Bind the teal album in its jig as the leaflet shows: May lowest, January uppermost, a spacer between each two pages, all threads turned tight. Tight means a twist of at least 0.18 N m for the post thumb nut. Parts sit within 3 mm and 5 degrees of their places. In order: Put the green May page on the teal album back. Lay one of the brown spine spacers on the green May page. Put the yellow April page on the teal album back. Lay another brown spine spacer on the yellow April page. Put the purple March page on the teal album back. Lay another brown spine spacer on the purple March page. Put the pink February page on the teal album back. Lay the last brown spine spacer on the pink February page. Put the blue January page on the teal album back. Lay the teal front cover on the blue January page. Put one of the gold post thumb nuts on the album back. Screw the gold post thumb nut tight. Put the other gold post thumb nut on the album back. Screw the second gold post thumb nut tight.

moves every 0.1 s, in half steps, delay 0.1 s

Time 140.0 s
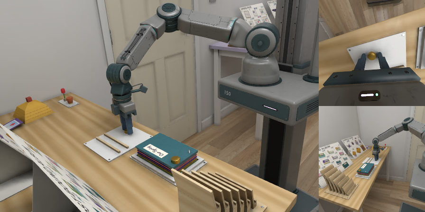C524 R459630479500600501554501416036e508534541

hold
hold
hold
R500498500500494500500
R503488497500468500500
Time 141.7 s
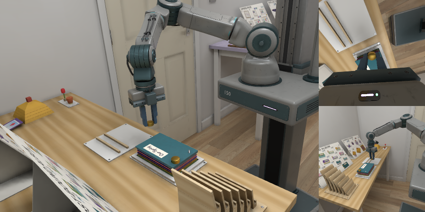C524 R486610451500600501587500549024e507526532

R577492422500422500500
R573494425500422500500
R570496429500426500500
R561498436498452499500
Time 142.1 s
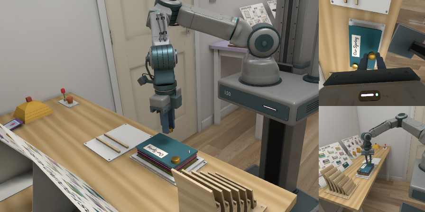C524 R501608435499600501547500588024e505524518

R551502448
R535504465500498500500
R520502477
R510500489500498500500
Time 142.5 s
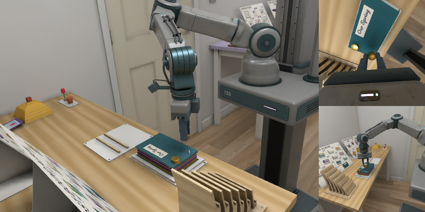C524 R512608423499600501527500596024e505525506

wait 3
R500500500
hold
hold
R501510498
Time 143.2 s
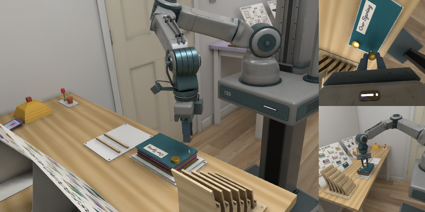C524 R513608422499600501526500596024e505525506

R501522498
R501532496500502500500
R501532496
R501526498
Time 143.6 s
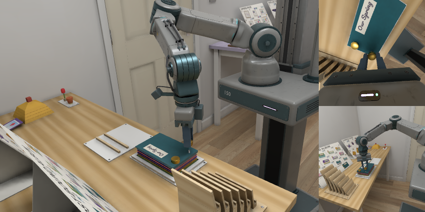C524 R513614422499600501527500596024e504528504

R501518498
R500512500
R500510500e503494492
R500510500e506484489
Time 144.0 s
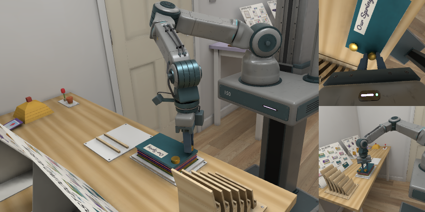C524 R513617422499600500527500596024e503529503

R500508500e508480490
R500508500e504490493
R500506500e501500496
Re498504499
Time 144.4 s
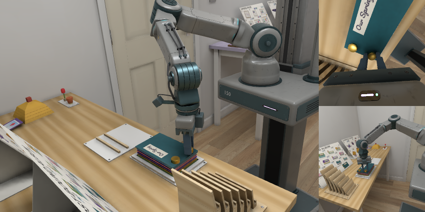C524 R513618422499600501527500596024e504526502

hold
hold
hold
R500504500500544500500
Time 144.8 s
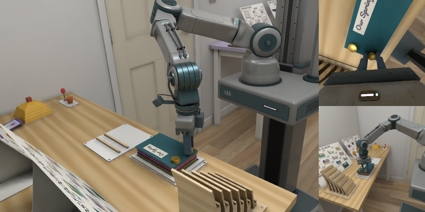C524 R513618422499600501527500596024e504526502

R500504500500588500500
R500504500499608502500
R500504500499610502500
R500504500500612500500
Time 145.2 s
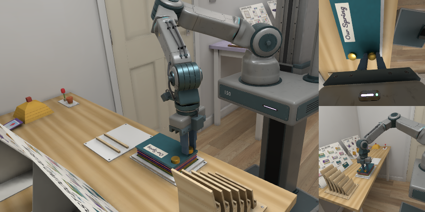C524 R513618422499600501581501558024e506521500

R500504500500612500500e510482489
R500504500500610500500
R501504498498610499500
R501504498498612499500
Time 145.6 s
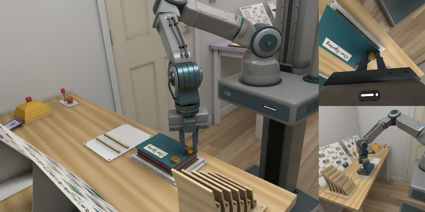C524 R513618422499600501600501494024e508518498

R501504498498612499500
R501502498500610500500
R499502497500610500500
R499502497500612500500e504492493
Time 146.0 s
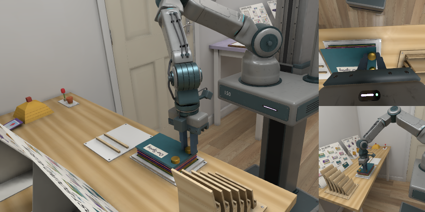C524 R513618422499600501566501425024e511513495

R499502497497612501500e498502499
R501502498497610501500e497504503
R501502498497610501500e500500500
R501502498498610499500e497504503
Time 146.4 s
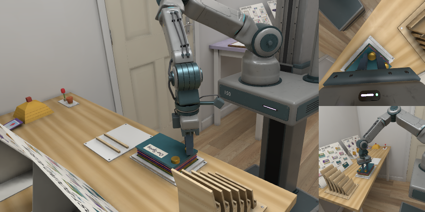C524 R513619422499600501494501400024e512511494

R501502498498610499500
R501502498498610499500
R499502497497604501500
R499502497497566501500
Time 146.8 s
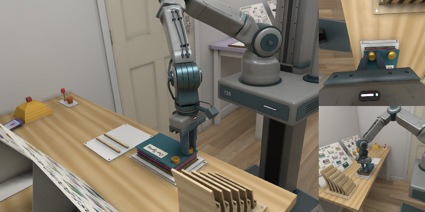C524 R513619422499600501420500440024e515508492

R499500497499526502500
R499500497500504500500
hold
hold
R501500498500498500512
